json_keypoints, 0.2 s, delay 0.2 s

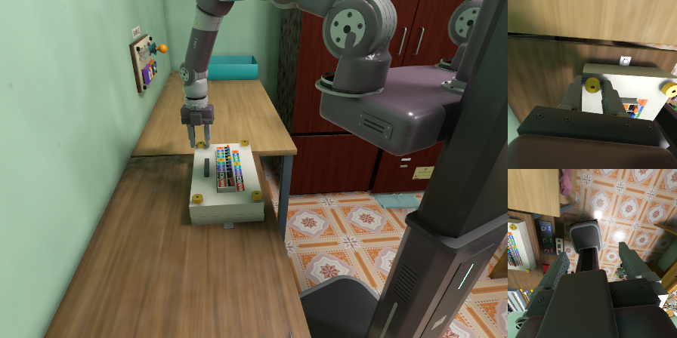R 388 -144 370, 0 0 -100, 0 -100 0, 94. L 472 377 75, -1 -1 -100, -45 -89 1, 38. Base. Camera -372 630 502, 75 -40 -52, -46 -89 2
{"right": {"points": [388.0, -143.7, 490.4, 387.7, -86.8, 370.4, 387.8, -200.8, 370.5]}, "left": {"points": [473.9, 378.4, 194.6, 459.5, 351.6, 75.0, 485.4, 403.2, 74.2]}, "base": [0.0, 0.0, 0.000]}

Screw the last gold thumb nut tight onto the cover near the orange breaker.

{"right": {"points": [387.6, -143.8, 490.5, 387.6, -86.8, 370.5, 387.6, -200.8, 370.5]}, "left": {"points": [474.2, 378.4, 194.4, 470.3, 348.2, 74.8, 475.5, 405.7, 74.1]}}
